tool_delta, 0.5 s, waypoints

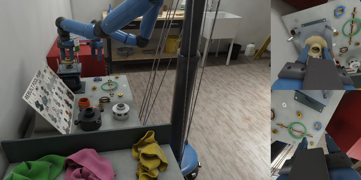R -272 530 1368, -8 100 -1, -69 -5 72, 63. L -436 496 1257, 1 100 0, 97 0 -24, 47. Base. Camera 724, 1 50 86, 100 -1 0

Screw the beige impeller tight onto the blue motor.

R500500500 L500500500500500378500 B500500500
